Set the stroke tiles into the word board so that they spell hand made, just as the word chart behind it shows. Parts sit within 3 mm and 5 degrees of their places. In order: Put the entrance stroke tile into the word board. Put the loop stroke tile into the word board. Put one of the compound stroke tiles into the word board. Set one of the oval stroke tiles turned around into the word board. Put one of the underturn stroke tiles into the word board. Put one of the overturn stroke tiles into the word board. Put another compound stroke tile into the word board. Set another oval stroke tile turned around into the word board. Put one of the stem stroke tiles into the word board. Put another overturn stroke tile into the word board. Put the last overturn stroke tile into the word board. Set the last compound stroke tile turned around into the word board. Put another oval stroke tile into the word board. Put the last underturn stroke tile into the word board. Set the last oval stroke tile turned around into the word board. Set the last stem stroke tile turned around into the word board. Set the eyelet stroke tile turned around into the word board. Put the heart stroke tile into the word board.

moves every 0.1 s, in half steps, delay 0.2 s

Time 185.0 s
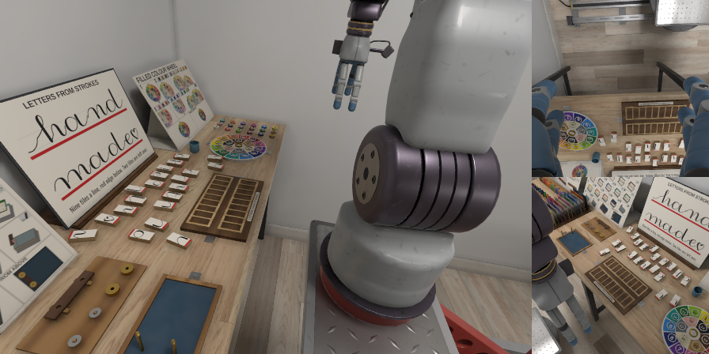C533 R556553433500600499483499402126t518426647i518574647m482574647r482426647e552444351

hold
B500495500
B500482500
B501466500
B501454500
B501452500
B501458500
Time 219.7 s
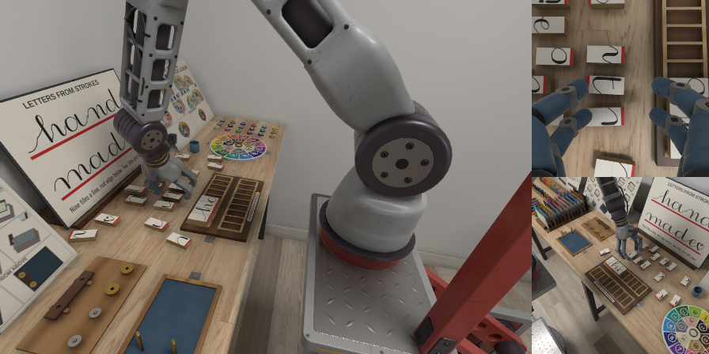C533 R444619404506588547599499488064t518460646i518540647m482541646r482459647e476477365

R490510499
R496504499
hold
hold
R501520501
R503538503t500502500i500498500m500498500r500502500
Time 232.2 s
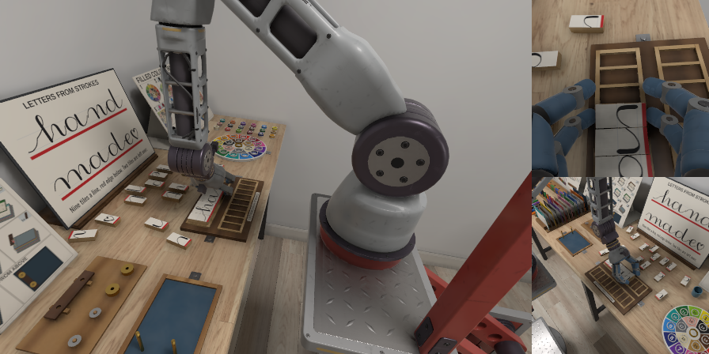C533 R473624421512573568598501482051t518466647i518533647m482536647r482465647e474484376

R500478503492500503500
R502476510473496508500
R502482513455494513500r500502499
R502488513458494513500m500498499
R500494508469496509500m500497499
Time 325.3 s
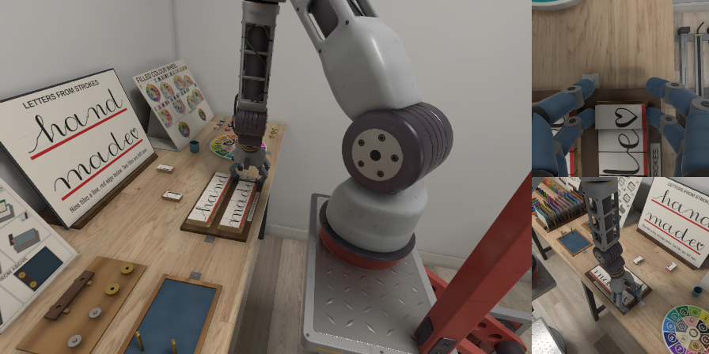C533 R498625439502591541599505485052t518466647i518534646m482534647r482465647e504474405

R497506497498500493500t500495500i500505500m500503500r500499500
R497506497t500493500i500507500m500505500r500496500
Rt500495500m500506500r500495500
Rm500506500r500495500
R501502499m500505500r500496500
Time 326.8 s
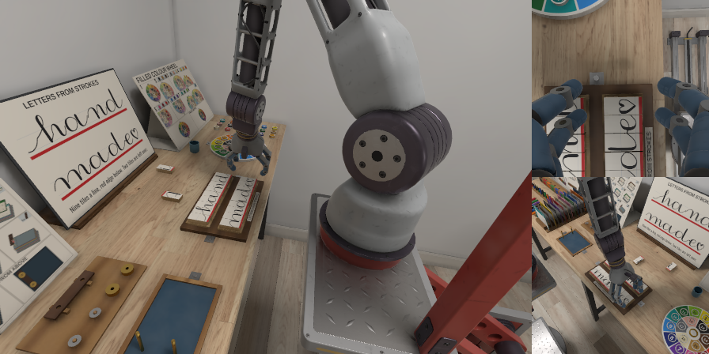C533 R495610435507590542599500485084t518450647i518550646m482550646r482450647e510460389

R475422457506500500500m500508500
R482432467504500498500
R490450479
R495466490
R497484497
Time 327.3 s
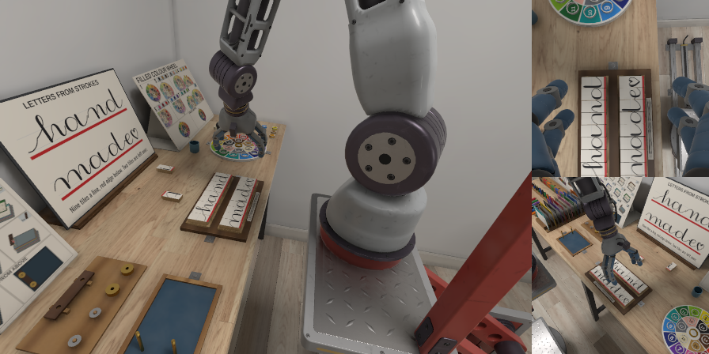C533 R489589425507588548599500485109t518437647i518562647m482563647r482437647e520448370

hold
hold
hold
hold
R500500500501500501500
hold
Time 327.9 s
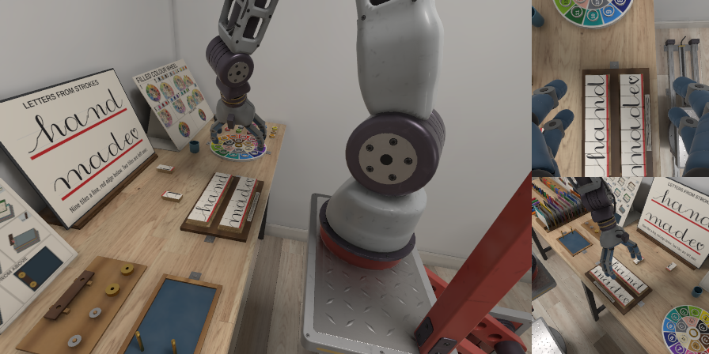C533 R489586424508588547599500485109t518437647i518563647m482563647r482437647e522447368

hold
hold
hold
hold
hold
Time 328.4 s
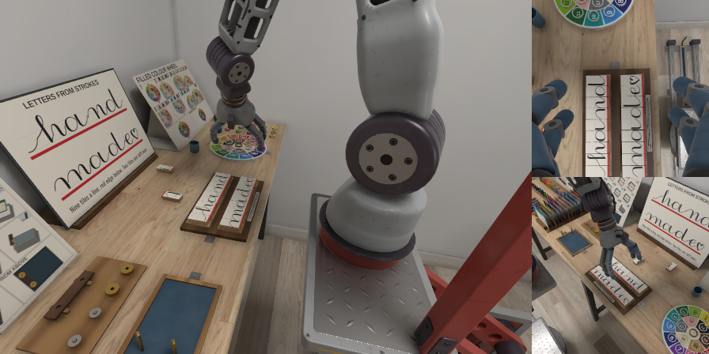C533 R489585424507588548599500485109t518437647i518563647m482563647r482437647e522447368

hold
hold
hold
hold
hold
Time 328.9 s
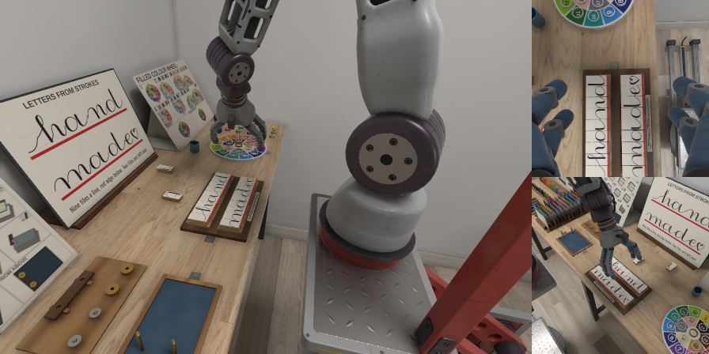C533 R489586424507588548599500485109t518437647i518563647m482563647r482437647e522447368

done
